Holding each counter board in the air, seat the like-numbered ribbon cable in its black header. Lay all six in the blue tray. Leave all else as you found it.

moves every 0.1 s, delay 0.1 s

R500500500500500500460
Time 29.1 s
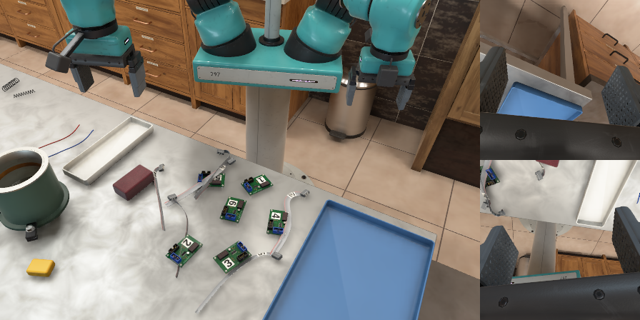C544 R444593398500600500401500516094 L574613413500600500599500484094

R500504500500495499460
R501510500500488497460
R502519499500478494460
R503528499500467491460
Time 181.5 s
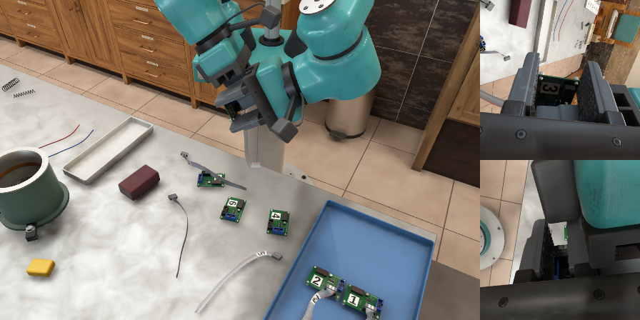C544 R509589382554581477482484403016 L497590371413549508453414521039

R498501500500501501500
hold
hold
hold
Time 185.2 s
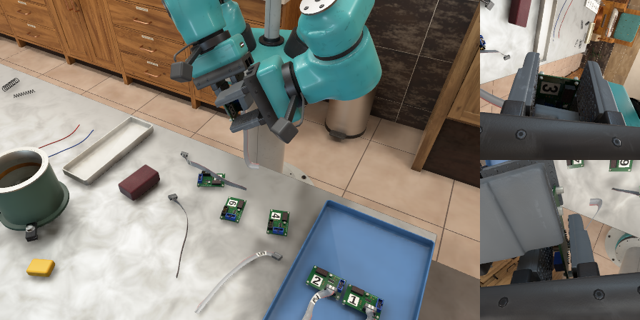C544 R503594382541585467413548515019 L497590371413549508453414521039

hold
hold
hold
hold
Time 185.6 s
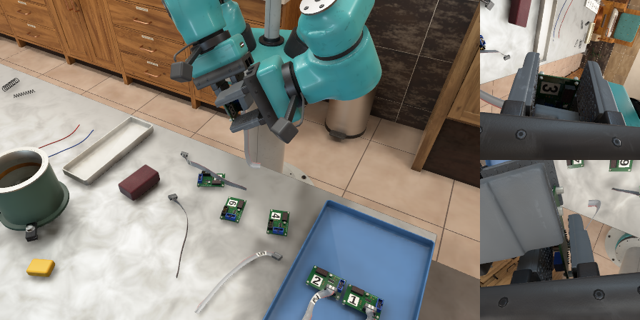C544 R503594382541585467413548515019 L497590371413549508453414521039

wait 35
R500501500500501500500
R499501500501502499500
R498501500501503499500
L500499500500499500500
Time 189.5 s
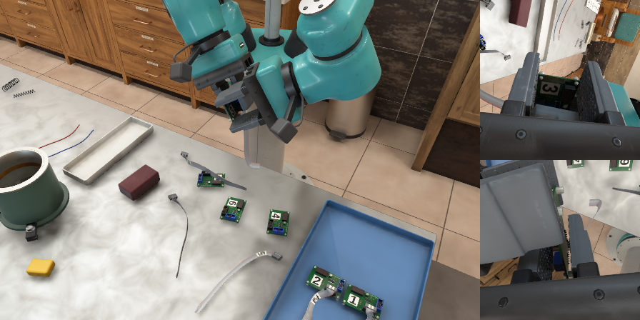C544 R503594382541585467414548517019 L497590371414550508453414521039

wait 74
R500501500500501500515
hold
hold
L501499499
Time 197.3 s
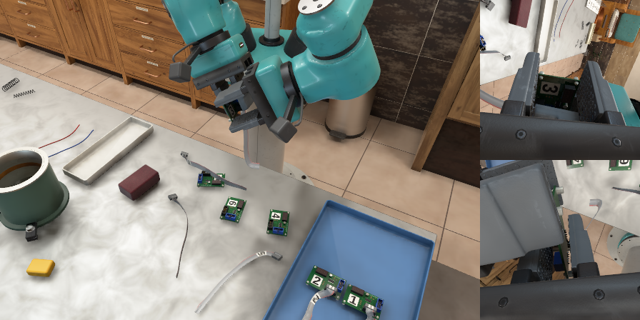C544 R503594382541585467414548517019 L497590371414550508453414521039

hold
hold
hold
hold
R499498500
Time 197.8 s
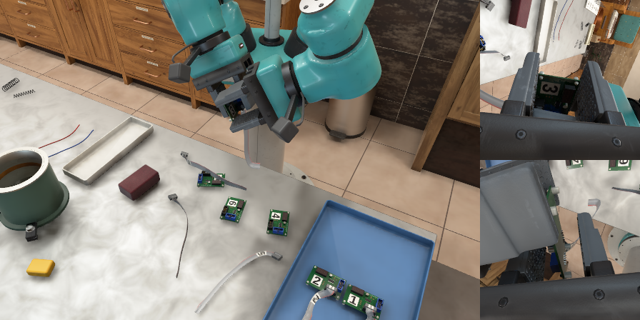C544 R503594382541585466414548518034 L497590371413550508453414520039

R497494501500499500500
R493488504500499501500
R487481509499499502500
R480480514499498504491 L502500498498501499500
